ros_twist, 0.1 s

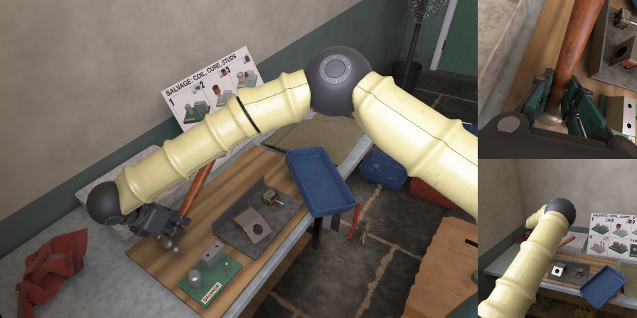R 702 266 68, 27 -50 -82, -88 -48 0, 24. Camera 100 297 718, 74 -26 -62, -39 -92 -8

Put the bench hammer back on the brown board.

twist: {linear: {x: 0.009, y: -0.012, z: -0.041}, angular: {x: 0.76, y: 0.42, z: -0.01}}
gripper: {position: 0.000}
